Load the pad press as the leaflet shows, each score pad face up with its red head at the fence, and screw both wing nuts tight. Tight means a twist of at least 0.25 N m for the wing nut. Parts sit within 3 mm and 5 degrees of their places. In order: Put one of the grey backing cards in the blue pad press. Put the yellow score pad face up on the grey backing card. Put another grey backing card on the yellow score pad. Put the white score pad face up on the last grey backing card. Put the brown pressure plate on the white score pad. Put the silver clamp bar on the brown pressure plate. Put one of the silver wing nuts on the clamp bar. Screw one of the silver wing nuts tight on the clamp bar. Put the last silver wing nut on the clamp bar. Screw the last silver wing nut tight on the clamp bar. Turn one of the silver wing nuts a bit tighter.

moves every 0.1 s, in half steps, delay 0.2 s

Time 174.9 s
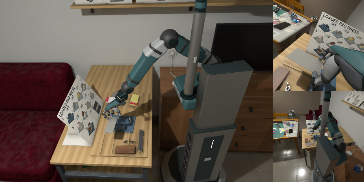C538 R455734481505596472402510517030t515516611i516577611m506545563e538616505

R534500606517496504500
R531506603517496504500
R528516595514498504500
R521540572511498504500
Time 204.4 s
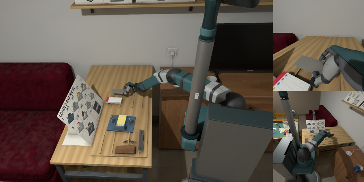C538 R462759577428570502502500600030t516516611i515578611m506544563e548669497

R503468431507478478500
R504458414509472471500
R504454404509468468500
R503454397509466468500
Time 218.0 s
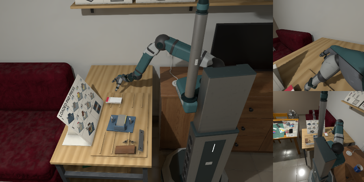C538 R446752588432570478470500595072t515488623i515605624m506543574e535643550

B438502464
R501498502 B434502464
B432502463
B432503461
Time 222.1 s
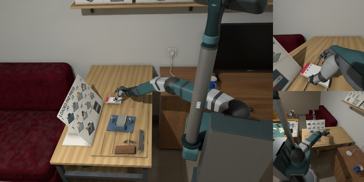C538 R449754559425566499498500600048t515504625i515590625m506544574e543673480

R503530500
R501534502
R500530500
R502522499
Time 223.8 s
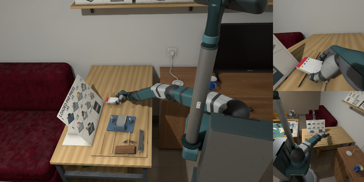C538 R449764560425566499498499600035t515511625i515579625m506544574e545685479

Rm500500497
R500494500t501516498i501484497m500500497
R500488500m500500497
R500474500m500500497
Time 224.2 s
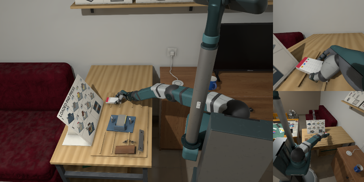C538 R449764560425566499498500600033t515513624i516577625m506544570e545685479

R500464500m500500497
R500462500
R502468499m500500497
R500482497
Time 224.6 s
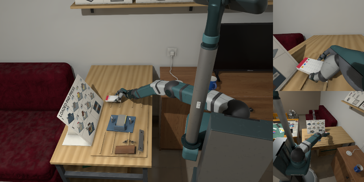C538 R449758560425566499498499600033t515512624i515577625m506544567e544677480

Rm500500497
hold
hold
R502486496m500501499
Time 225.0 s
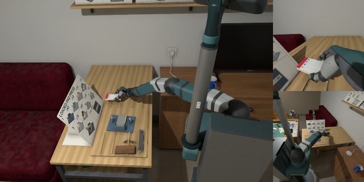C538 R449755559425566499498500600033t515512624i515577625m506544564e544674480

R504468489500498497500
R504444478500496494500
R505422469502494493500
R505406464502492493500
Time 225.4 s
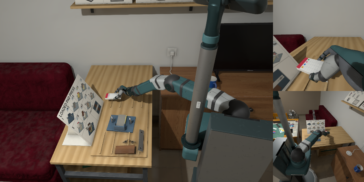C538 R450751558426567498497499600033t515512624i514577625m506545563e543669480

R506402461503492492500
R506408455504488489500
R506416447505486485500
R507436432509478476500
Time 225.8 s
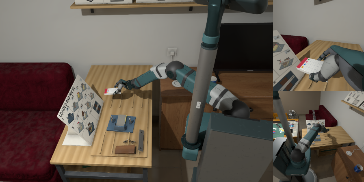C538 R451732550430571496492497600033t515512624i515577625m506545563e544646477

R510460417513470470500
R509480404517462464500
R510492396515456460500
R512496392517454459500
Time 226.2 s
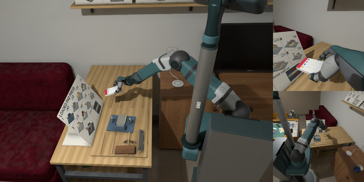C538 R454720535445583491473492596033t515512624i515577625m506545563e547628470

R513498390517450461500
R512502392517450464500
R510510393515452468500
R510520399510460475500t500515498
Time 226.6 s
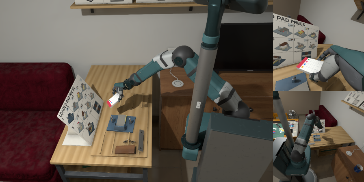C538 R459720510477597490436493576033t515512624i515577625m506545563e548615458

R512526410508466482500
R509522434505476488500
R504516456502486493500
R502508477500494497500
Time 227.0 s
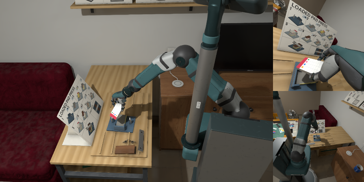C538 R462725492494600494418498557034t515512624i515577625m506545563e547612452

R499502490
hold
hold
hold
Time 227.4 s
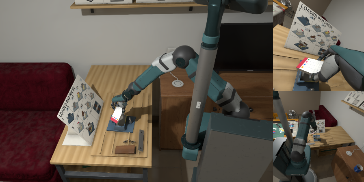C538 R463726489495600494417499555034t515512624i515577625m506545563e547612451

B505500503
B514500508
B524500514
B534501520
R500500500 B543501525
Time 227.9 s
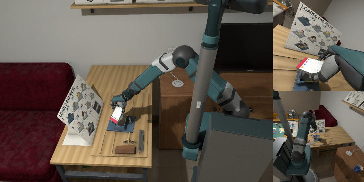C538 R462726490495600494416499554034t515512624i515577625m506545563e547612455

B550501528
B556502532
B562502537
B566502538
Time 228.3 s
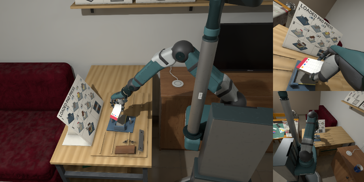C538 R460726498496600493412499547034t515512624i515577625m506545563e548612470

R500500500 B568502540
B568503541
B568503541
B566502538
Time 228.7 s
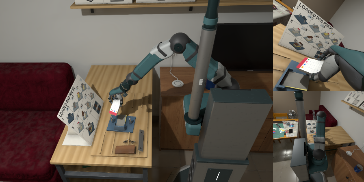C538 R457726508496600493407499538034t515512624i515577625m506545563e547612487

B562502535
B557502533
B550502530
B542501524
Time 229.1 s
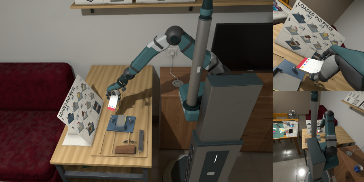C538 R451726519497600492403499525034t515512624i515577625m506545563e543612512

R502498499 B534501519
B524501514
R502498499 B514501508
hold
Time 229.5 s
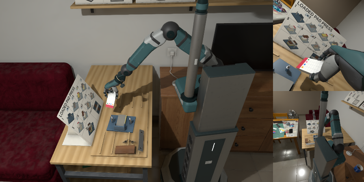C538 R447726525498600492402499518034t515512624i515577625m506545563e540612523

hold
hold
hold
hold
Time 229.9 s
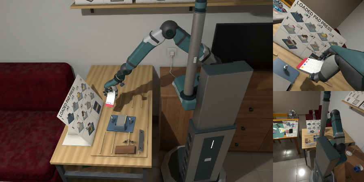C538 R447726526498600492402499518034t515512624i515577625m506545563e540612524

R511514506493512504500 B500500500
R526534515484524509500
R544558526472542514500
R556578534463554519500
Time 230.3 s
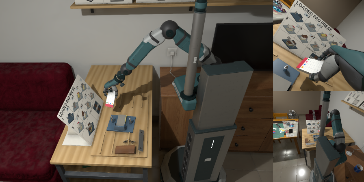C538 R449729527495599489403498524034t515512624i515577625m506545563e539613525

R559584534462556520500
R556582531463550519500
R540568521474534512500
R522552510485518508500
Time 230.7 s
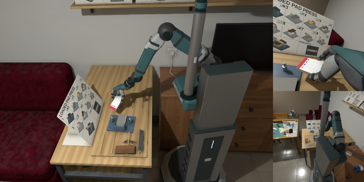C538 R459744532475591468419498558034t514512624i515577625m506545563e534620530

R510534505
R505520503
R501508502
R500502500500500500500
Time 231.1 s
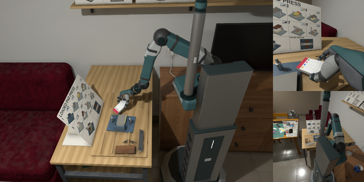C538 R463754534466587463427500568034t514512624i515577625m506545563e531626532

hold
hold
R502498499
R503498495
R505498493500498500500
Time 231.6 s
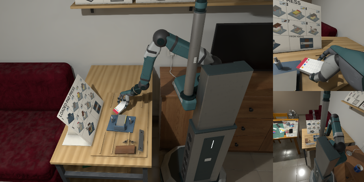C538 R463755534466587463427500568034t514512624i515577625m506545563e530627532

R505498493
R506498495
R506498495
hold
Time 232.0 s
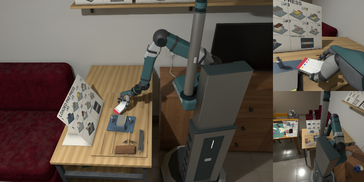C538 R464755533466587463426500568034t514512624i515577625m506545563e530627531

R502498499
R498490501502498499500
R495480504
R494470502503496497500
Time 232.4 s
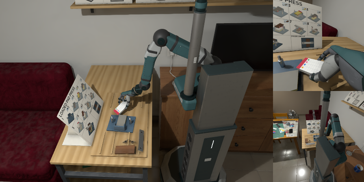C538 R464755532466587463426500568034t514512624i515577625m506545563e531626531

R496466501505496496500
R497478500
hold
hold
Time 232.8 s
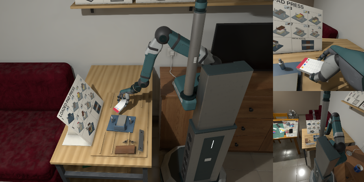C538 R464749533469588464425500566034t514512624i515577625m506545563e533622531

R499496490504492499500
R500494476509484495500
R499492456516474491500
R497488439522462489500
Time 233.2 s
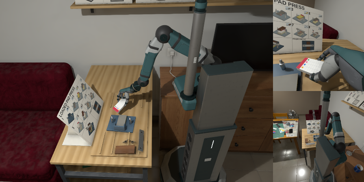C538 R463748532471589466422499563034t514512624i515577625m506545563e534620529

R499486426529452488500
R500486418531446486500
R500486421528448489500t502516498
R499488429525454492500
